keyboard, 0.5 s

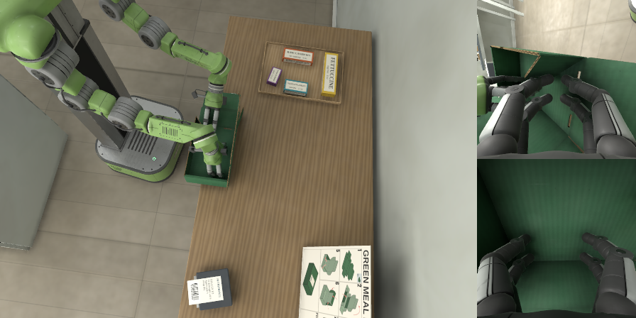R -58 1269 441, 17 99 -2, 13 0 99, 80, tips 18 -48 147, 18 48 146, -18 48 147, -18 -48 147. L -100 1256 590, -17 69 -70, 3 72 70, 10, tips 18 14 146, 18 -12 146, -18 -14 147, -18 14 147. Base. Camera 2089, 1 94 34, 100 -1 0

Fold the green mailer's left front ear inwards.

R> f1 L> a10 f1 s19 i3 e1 j1 z4 index 0 -2 1
